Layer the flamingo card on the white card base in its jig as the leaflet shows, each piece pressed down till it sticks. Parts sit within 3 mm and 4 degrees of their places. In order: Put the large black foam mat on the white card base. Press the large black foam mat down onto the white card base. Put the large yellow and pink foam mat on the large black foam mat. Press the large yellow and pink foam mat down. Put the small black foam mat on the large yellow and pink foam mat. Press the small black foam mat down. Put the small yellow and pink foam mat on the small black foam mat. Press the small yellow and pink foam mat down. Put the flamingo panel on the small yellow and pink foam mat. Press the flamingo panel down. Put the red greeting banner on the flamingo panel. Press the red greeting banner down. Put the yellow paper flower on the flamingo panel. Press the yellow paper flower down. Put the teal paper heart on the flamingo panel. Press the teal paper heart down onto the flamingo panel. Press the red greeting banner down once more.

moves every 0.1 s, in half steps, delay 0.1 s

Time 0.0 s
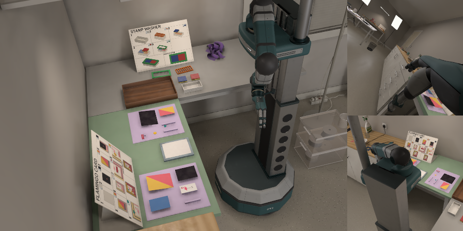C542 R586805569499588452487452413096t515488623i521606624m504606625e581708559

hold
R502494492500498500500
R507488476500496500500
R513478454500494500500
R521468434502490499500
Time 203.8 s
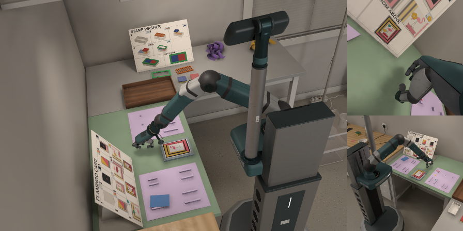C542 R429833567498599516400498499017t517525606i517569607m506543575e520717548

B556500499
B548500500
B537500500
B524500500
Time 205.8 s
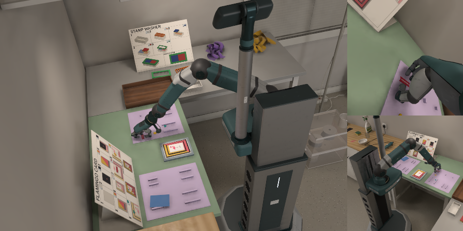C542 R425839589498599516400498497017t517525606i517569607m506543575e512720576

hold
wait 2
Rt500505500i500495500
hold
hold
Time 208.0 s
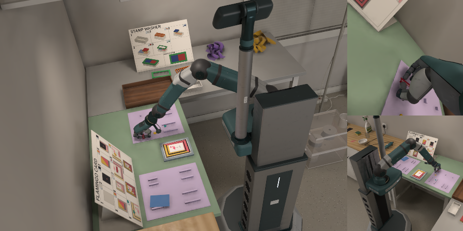C542 R425839589498599516400498497004t517529606i519554608m506543571e511720576

R502492499
R500486500
R501480502
R501474502
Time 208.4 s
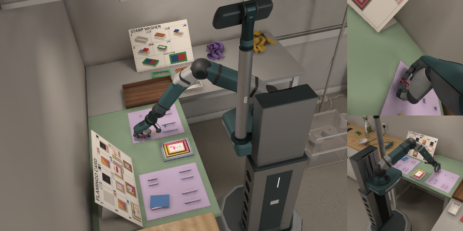C542 R425838589498599516400498497004t517529606i519554608m506543569e512719576

R500472500
R500478500i500498499
R500488500t500501500
hold
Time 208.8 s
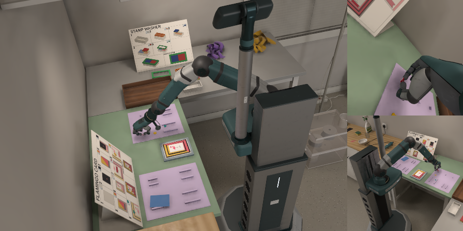C542 R425832589498599516400498497003t517530606i519553607m506543569e514716575

Rt500501500m500501499
Rt500501500i500499500
Rt500505501i500499501m500500506
hold
Rt500505500
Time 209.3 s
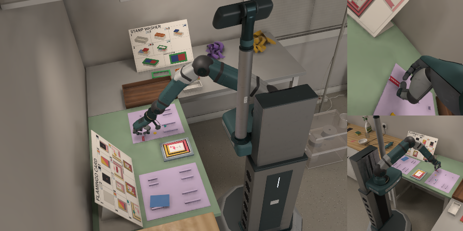C542 R425832589498599516400498497001t517532606i519551607m506544569e514715575

R501500497502498499500t500492501i498517500
R501504490503494501500t500490501
R500508488503494501500
R501512493t499496499
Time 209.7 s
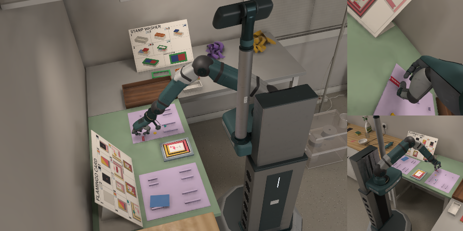C542 R425833588498599517400498495009t517529607i518563608m506543574e514715575

R500512500t500499499
R500514500
R500516500
R502516499
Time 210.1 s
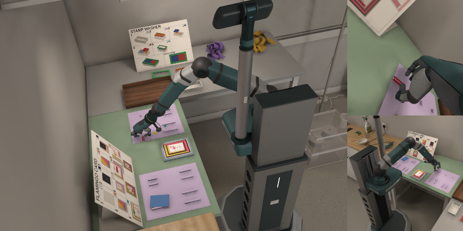C542 R425835587497598517400498494015t517525607i517568608m506543574e513717575

R503514501
R500512500
R500508500
R500504500
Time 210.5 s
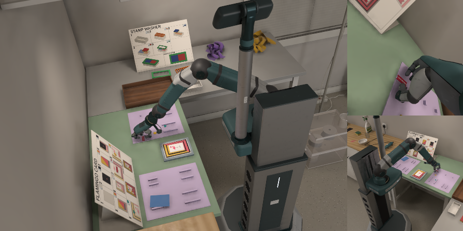C542 R425839587497598517400498494015t517525607i517568608m506543574e512719575

hold
hold
Rt500505500i500495500
hold
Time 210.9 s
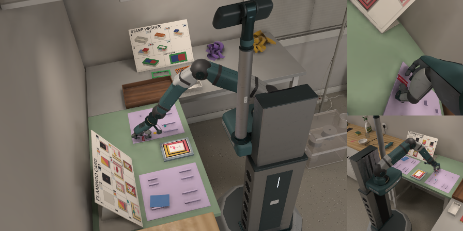C542 R425839587497598517400498494015t517525607i517568608m506543574e511720575

Ri500495500
Ri500495500
Rt500501500i500495500
Rt500502500i500495500
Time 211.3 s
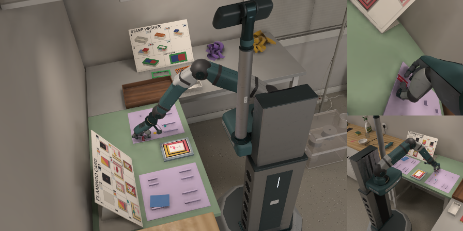C542 R425839587497598517400498494007t517530607i518562608m506543574e511720575

Rt500503500i501495500
Rt500504500i501495500
Ri501495500
Rt500503499i500495499
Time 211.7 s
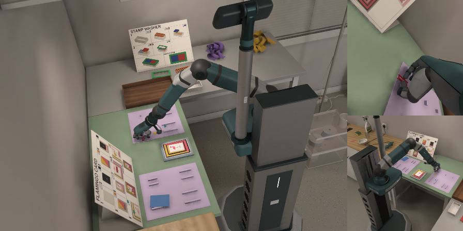C542 R425839587497598517400498494002t517533607i519557609m506543574e511720575

Rt500501498i500498498m500500499
Ri500498498m500500497
Rt501501498
Rm500500497
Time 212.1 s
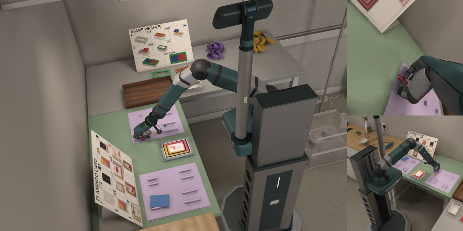C542 R425839587497598517400498494002t517533607i518556608m506544573e511720575

Rm500500497
hold
hold
R498496501
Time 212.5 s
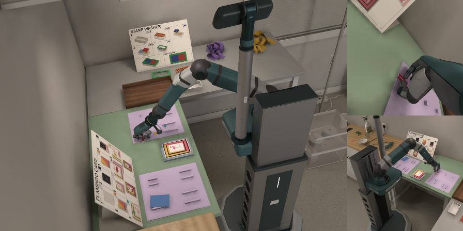C542 R425839587497598517400498494002t518533606i518556608m507544569e511720575

R497490499
R497484499
R500478500
R500472500
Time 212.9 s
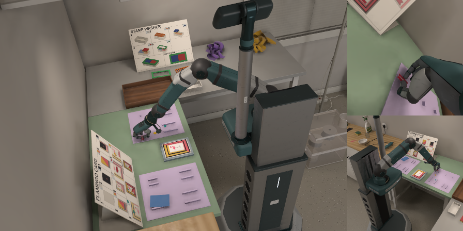C542 R425837587497598517400498494002t518533606i518556608m507544569e512719575

R502470499
R502480499
hold
hold
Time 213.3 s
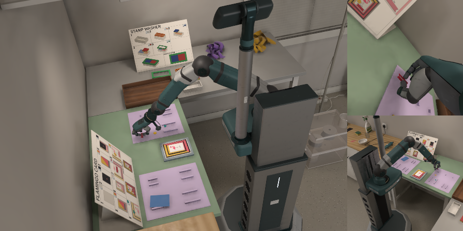C542 R425832587497598517400498494002t518533606i518556608m507544569e514715574

R518500495
R538498486500498500500t499501500i501497498m500500499
R563494474502496499500
R585494467502494499500
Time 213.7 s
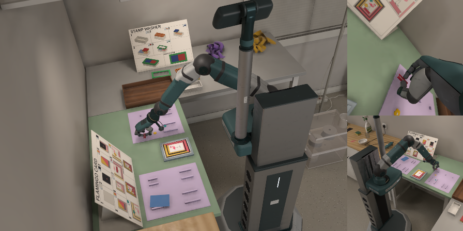C542 R430832585497598517400498493002t518533607i519556608m507544569e515713574

R596496463503494501500
R601496460502494499500
R601496460502492499500
R601494460502492499500
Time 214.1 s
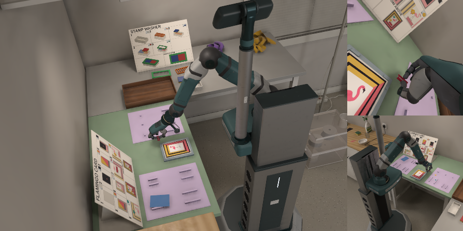C542 R450831577496598518401498488002t518533607i519556608m507544568e522703571

R603494459502492499500
R600496461502492499500
R585500467501492497500
R567504472499494498500
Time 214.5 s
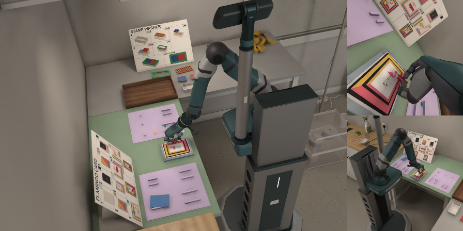C542 R472830569494598519402498482002t518533607i519556608m507544568e529695567

R542512481499496498500
R524516489
R509518495
R504514498
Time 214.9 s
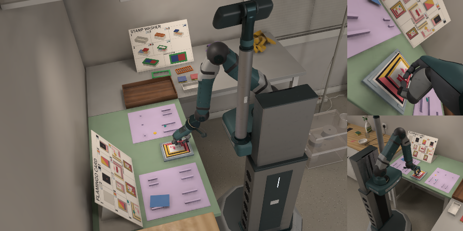C542 R480832566494598519402498479002t518533607i519556608m507544568e530694565

R502508499
R500502500
hold
hold
R498502501496506500500
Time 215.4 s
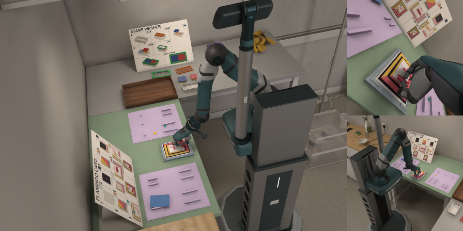C542 R480834566495598519402499479002t518533607i519556608m507544568e528695565

R496504502489514501500
R497504504489516501500
R497504504491512500500
R499502503496508500500
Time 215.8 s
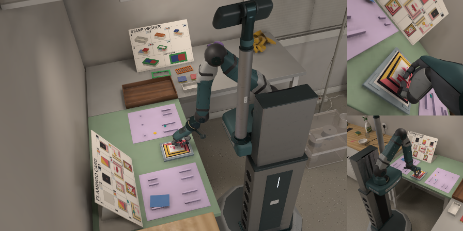C542 R479834566495599513401497488002t518533607i519556608m507544568e527696566

hold
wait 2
R502502499500500500500
R502504499
hold
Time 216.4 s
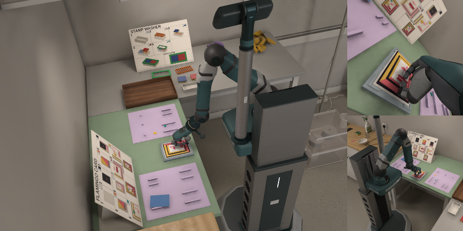C542 R479835566496599512401497490002t518533607i519556608m507544568e527697566

Rt499502498i500498499
hold
hold
Rt500500499i500499499
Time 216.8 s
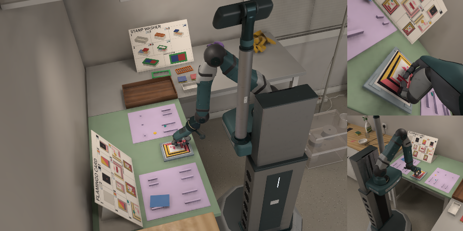C542 R480835566496599512401497490002t517533607i519556608m507544568e527697566

Rt500500501i500499500
Rt500497501i500502500
Rt500495502i500504500
Rt500492500i499511500m500500502
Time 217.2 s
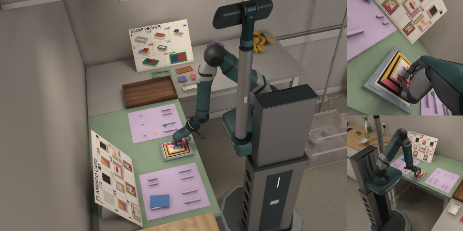C542 R480835566496599512401497490002t517533607i519556608m507544568e527697566

Rt500495499m500500504
Rm500500504
Rt500500499m500500504
R500498500
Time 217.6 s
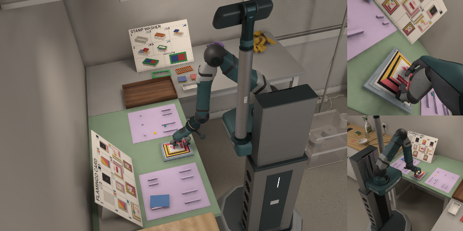C542 R480835566496599512401497490014t517526607i518567608m507543572e527697566

R500494500
R502492499
hold
hold
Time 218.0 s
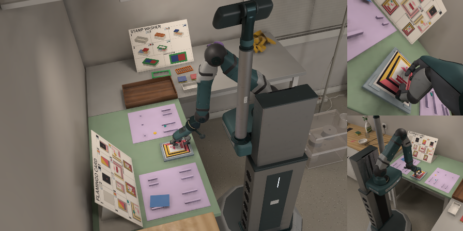C542 R480834566496599512401497490014t517526606i518567608m507543574e527696566

hold
R503500501t500505500i500495500
R504500500
Ri500495500
Ri500495500
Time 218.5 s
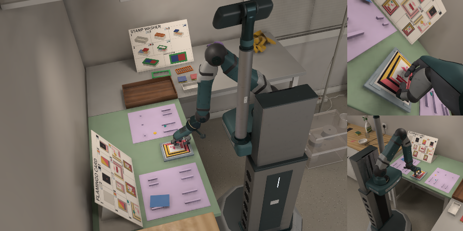C542 R480834566496599512401497490008t517530607i518563608m507543574e528696566

Rt500502500i501495500
R501502502t500498500i501494500
Rt500496500i501494500
R500502500i500494500
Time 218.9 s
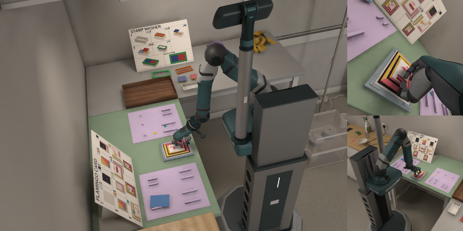C542 R480834566496599512401497490005t517531606i519557608m507543574e528696566

R500504500i500494499
R500506500t500503499i500499498
R500506500t500505500i500498499
R502506499
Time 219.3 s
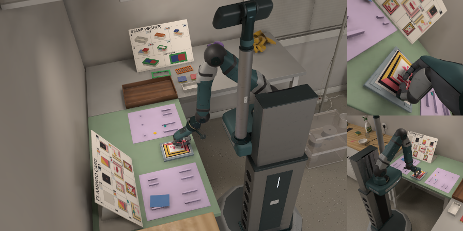C542 R480835566496599512401497490003t517530606i519552607m507543574e527697566

Rt500505500
Rt500505500
Rt500505500
Rt501500500i499501501
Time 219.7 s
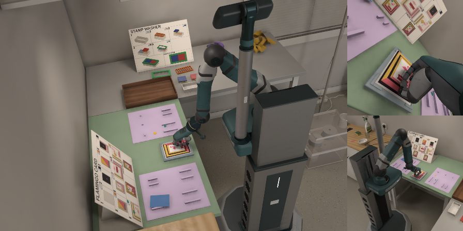C542 R480835566496599512401497490000t517535607i519551607m507543574e527697566

Rt501502498i500499500
Rt501505497i501496499m500500497
Rt501507496i501495498
Rm500500497
Rt501508496i501495498m500500497
Rm500500497
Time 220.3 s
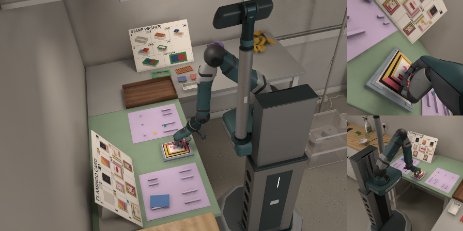C542 R480836566496599512401497490000t518537606i520548605m507543571e526697566

Rt501508497m500500497
R498504501m500500497
R498506501m500500497
Rm500500497
Rm500500497
Rt501509496m500501498
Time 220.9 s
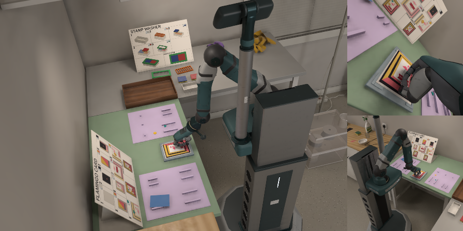C542 R480836566495599511401497490000t518537606i520548605m507544566e526697566

Rm500501498
hold
hold
R497490504t501507497i501497499m500500501
R491476509500502500500t500501499i499506501m500498503
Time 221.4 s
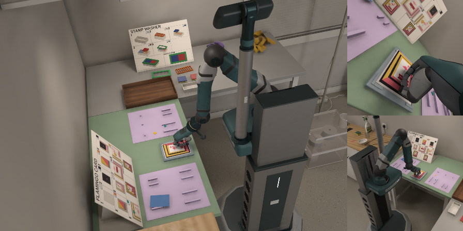C542 R480835566496599511401497490000t518537606i520548606m507545563e526697566

R470476528497510499500t500492500i498515501m499499509
R449484548496516500500t500490501i497517501m499501508
R434494559496518500500t500490502m500501507
R430500564496518500500t500495501m500500504
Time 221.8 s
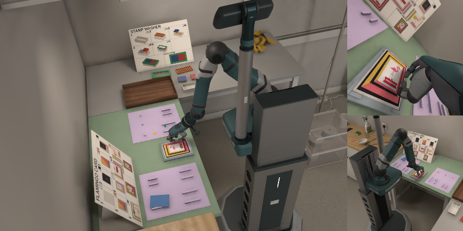C542 R473831573497599510400497498008t518531606i518563607m506544571e529695568

R429502566496518500500m500500502
R430504568495518498500m500500501
R430504568496518500500
R431504565496516500500
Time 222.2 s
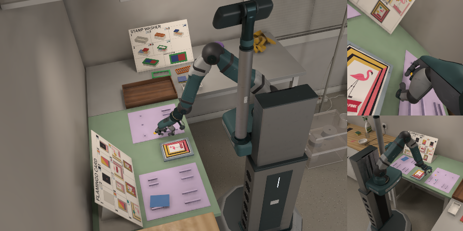C542 R457832586499600506401498512012t518528607i518566607m506544574e525700575

R439504559496514500500
R448502551496512502500
R462502539498508501500
R471500527498506501500
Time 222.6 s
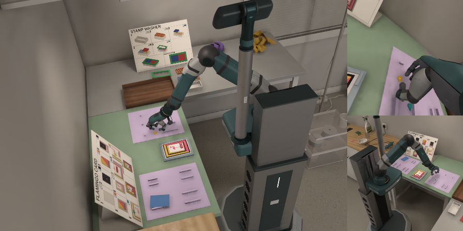C542 R445833597499600503402499522012t518528607i518566607m506544574e521706580

R485500515
hold
hold
hold
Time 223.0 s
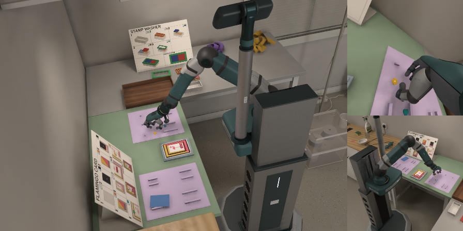C542 R442833600499600503403499524012t518528607i518566607m506544574e520708582

R501512490501498502500
R503524480500496500500
R502528483
R501522493
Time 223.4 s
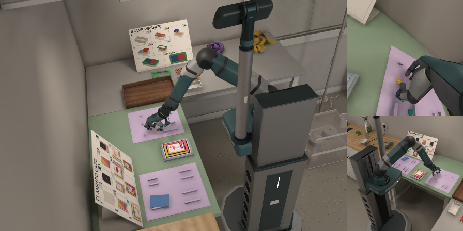C542 R443836598499600503403499522012t518528607i518566607m506544574e519710581

R499514498
R500508500
R500504500
hold
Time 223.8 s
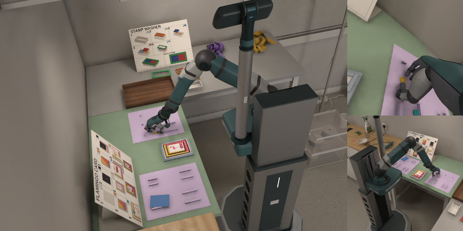C542 R442839597499600503403499522012t518528607i518566607m506544574e517712581

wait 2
Rt500505500i500496501
hold
Ri500495500
Ri501494500
